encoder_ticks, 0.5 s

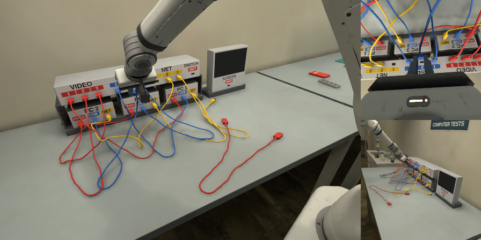R joints -15 25 102 -61 24 82, 715 93 152, 68 -19 -71, 27 96 0, 15. Torso joints 404. Camera 141 381 412, 65 -55 -53, -67 -74 -5
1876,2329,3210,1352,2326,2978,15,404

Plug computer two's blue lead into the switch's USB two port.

1890,2360,3165,1376,2323,2943,0,404
